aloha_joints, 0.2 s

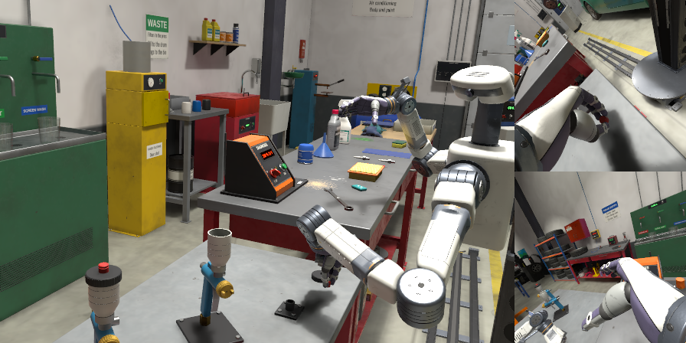R joints 66 50 -24 126 85 -58 74, 451 -77 470, -1 90 -43, 94 16 31, 96, tips 15 -12 123, 21 106 124, 4 106 125, -13 107 122, -28 104 102. L joints -6 59 6 119 96 -88 -67, 356 312 49, 4 1 -100, 4 100 1, 10, tips 16 -33 124, 23 -58 125, 7 -57 125, -10 -42 56, -22 -42 51. Torso joints 609. Base. Camera -90 1501 654, 49 -84 -24, -86 -51 5
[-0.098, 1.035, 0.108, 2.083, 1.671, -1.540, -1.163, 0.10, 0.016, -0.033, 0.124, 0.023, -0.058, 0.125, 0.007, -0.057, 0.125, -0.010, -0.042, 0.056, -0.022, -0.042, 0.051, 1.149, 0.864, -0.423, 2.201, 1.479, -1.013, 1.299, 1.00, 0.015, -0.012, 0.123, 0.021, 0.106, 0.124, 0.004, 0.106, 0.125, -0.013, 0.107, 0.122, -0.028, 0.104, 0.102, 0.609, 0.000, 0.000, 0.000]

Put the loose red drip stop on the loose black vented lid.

[-0.021, 0.997, 0.044, 2.146, 1.586, -1.460, -0.963, 0.00, 0.017, -0.042, 0.122, 0.023, -0.054, 0.124, 0.006, -0.054, 0.123, -0.011, -0.043, 0.056, -0.022, -0.042, 0.051, 1.149, 0.864, -0.423, 2.201, 1.479, -1.013, 1.299, 1.00, 0.015, -0.012, 0.123, 0.021, 0.106, 0.124, 0.004, 0.106, 0.125, -0.013, 0.107, 0.122, -0.028, 0.104, 0.102, 0.609, 0.000, 0.000, 0.000]
